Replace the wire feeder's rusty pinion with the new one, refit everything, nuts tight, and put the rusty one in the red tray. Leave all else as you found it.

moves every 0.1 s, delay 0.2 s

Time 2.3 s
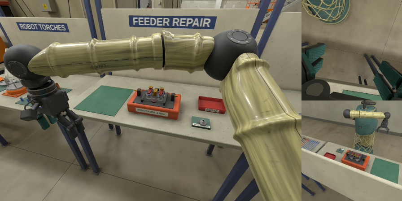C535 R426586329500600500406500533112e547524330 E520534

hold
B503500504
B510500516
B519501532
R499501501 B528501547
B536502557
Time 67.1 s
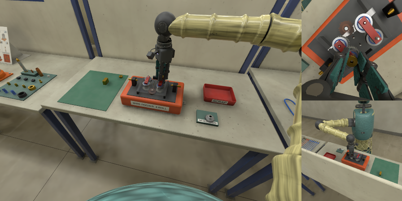C545 R514596394500600500459500591021e624537344 E493544

R500500500500447500500
R500500500500447499500
R500500500500447499500e501511503
R500500500500448500500
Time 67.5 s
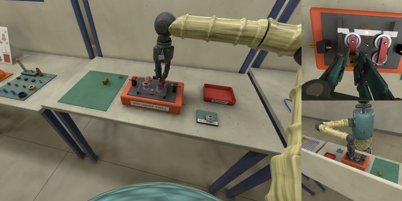C545 R514596394500600500406500535021e625541345 E493544

R500500500500449500500
R500500500500450499500
R500500500500456499500
R500500500500474500500
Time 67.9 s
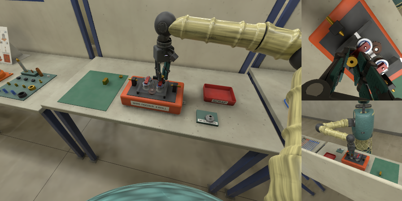C545 R514596394500600500409500459021e625545346 E493544

hold
hold
R500500500500522500511e500500500
R500500500500544500500
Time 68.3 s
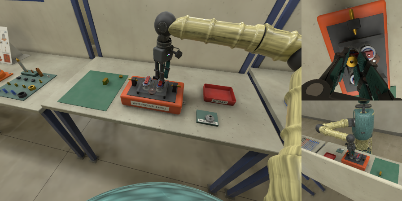C545 R514596394500600500433500426021e625547347 E493544

R500500500500553500500
R499499499500553500500
R499499499500553500500e499492498
R499500500500553500500
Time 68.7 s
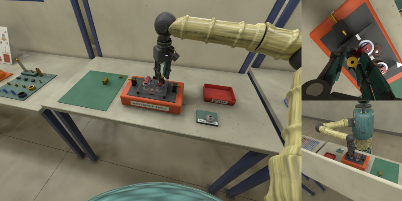C545 R514596394500600500405500469032e625545346 E493544

R500500500500553500500
R500499500500553500500
R499499499500553500500e498492498
R499499500500553500500
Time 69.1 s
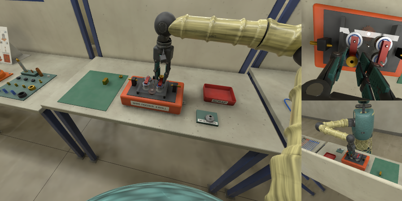C545 R514596394500600500411500546032e624541345 E493544

R500500500500553500500
R500500500500552500500
R499499499500552500500e499490497
R499499500500553500500
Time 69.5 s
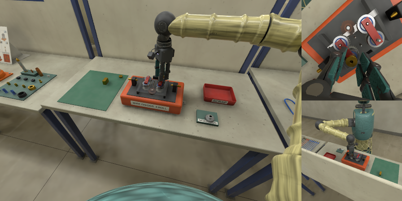C545 R514596394500600500470500596032e624536343 E493544

R500500500500553500500
R500500500501553500500e498489496
R500499500501553500500
R500499500500553500500
